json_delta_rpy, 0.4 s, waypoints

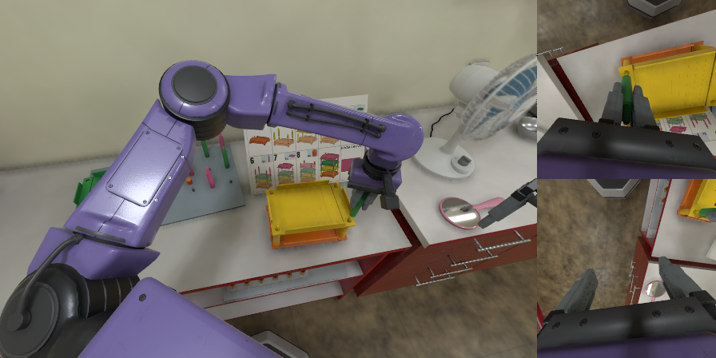R 401 -234 372, 0 0 -100, 56 83 0, 94. L 501 -23 209, 0 0 -100, -20 98 0, 17. Base. Head 27 51. Camera 118 33 691, 56 28 -78, 45 -89 0

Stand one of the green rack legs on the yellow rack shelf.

{"right": {"position": {"x": 0.0, "y": 0.3, "z": 0.0}}, "left": {"position": {"x": 1.0, "y": -0.3, "z": -30.7}, "grip": 0.00}}
